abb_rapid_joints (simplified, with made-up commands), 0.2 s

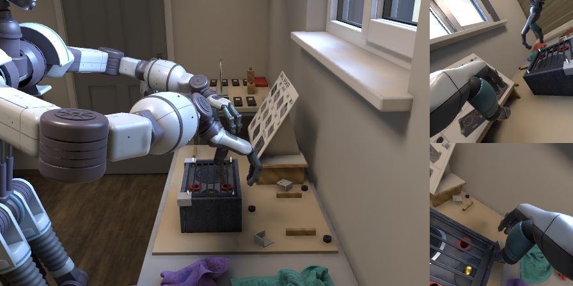R joints 96 43 -97 112 45 -70 79, 695 -87 1041, 2 3 -100, 100 1 2, 58, tips 21 19 153, 34 97 155, 9 98 155. L joints 58 74 -62 99 134 -27 -65, 680 356 1034, 32 -35 -88, -58 67 -47, 58, tips 22 -18 153, 34 -97 155, 9 -97 155. Torso joints 551. Base. Camera 657 -1186 1588, -2 93 -37, 100 1 -3
T_ROB_R: MoveAbsJ [95.7,43.0,-96.8,112.2,45.0,-69.9,79.5], v10, fine, tool0;
T_ROB_R: g_MoveTo 58.4;
T_ROB_R: Set_thumb [21.2,18.5,153.0];
T_ROB_R: Set_index [33.7,97.0,154.8];
T_ROB_R: Set_middle [9.3,97.6,154.8];
T_ROB_L: MoveAbsJ [58.5,74.2,-62.0,99.1,133.8,-27.4,-65.1], v10, fine, tool0;
T_ROB_L: g_MoveTo 58.4;
T_ROB_L: Set_thumb [21.6,-18.4,153.4];
T_ROB_L: Set_index [33.9,-97.2,154.8];
T_ROB_L: Set_middle [9.5,-97.3,154.9];
Set_torso [551.4];
Set_base [0.0,0.0,0.0];

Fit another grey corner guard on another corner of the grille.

T_ROB_R: MoveAbsJ [96.5,43.0,-97.4,112.2,45.2,-69.6,79.8], v20, fine, tool0;
T_ROB_R: Set_thumb [21.1,18.7,153.0];
T_ROB_R: Set_index [33.7,97.5,154.8];
T_ROB_R: Set_middle [9.3,97.9,154.8];
T_ROB_L: MoveAbsJ [58.6,74.3,-61.9,99.2,133.7,-27.4,-65.1], v10, fine, tool0;
T_ROB_L: g_MoveTo 58.3;
T_ROB_L: Set_thumb [21.3,-18.0,153.4];
T_ROB_L: Set_index [34.0,-97.3,154.8];
Set_base [-0.1,0.0,0.0];
